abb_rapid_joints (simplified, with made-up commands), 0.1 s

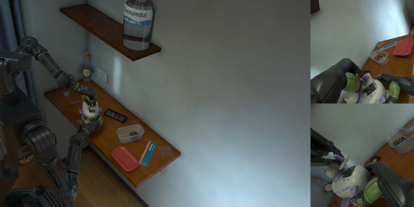R joints 5 21 -42 116 -30 -30 135, 460 18 80, 45 88 -11, 89 -46 -3, 73, tips 16 3 125, 22 92 126, 5 90 125, -12 85 121, -28 104 102. L joints 110 34 -110 124 45 -48 77, 454 -2 186, 23 -15 -96, -77 58 -27, 0, tips 15 -39 124, 16 -55 125, 7 -45 63, -10 -43 56, -22 -42 51. Torso joints 399. Base. Camera -286 -1063 1271, 61 49 -62, 71 -69 14
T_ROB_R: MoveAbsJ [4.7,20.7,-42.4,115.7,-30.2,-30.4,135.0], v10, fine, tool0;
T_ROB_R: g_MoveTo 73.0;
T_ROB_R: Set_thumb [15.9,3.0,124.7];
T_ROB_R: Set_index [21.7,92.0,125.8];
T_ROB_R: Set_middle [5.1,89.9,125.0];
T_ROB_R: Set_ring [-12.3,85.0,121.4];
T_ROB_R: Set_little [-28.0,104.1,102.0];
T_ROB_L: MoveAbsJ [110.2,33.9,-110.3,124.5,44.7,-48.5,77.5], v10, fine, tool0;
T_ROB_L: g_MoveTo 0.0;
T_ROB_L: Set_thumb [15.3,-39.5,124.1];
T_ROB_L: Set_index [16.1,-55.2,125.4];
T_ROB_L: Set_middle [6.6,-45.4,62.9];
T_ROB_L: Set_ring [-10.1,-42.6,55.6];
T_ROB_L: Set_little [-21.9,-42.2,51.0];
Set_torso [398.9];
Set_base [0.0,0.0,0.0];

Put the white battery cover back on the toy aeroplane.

T_ROB_R: MoveAbsJ [4.7,20.6,-42.3,115.7,-30.3,-30.2,135.1], v10, fine, tool0;
T_ROB_R: g_MoveTo 58.4;
T_ROB_R: Set_thumb [19.9,57.2,111.7];
T_ROB_R: Set_index [20.7,55.1,121.6];
T_ROB_R: Set_middle [5.9,70.7,122.0];
T_ROB_R: Set_little [-28.1,104.8,101.3];
T_ROB_L: MoveAbsJ [110.3,34.9,-112.7,123.6,44.1,-42.8,71.8], v100, fine, tool0;
T_ROB_L: Set_thumb [16.6,-55.5,118.2];
T_ROB_L: Set_index [19.1,-39.0,118.5];
T_ROB_L: Set_middle [6.6,-45.5,62.9];
T_ROB_L: Set_ring [-10.4,-42.0,55.8];
T_ROB_L: Set_little [-21.5,-42.2,51.2];
Set_base [0.0,-0.2,0.0];
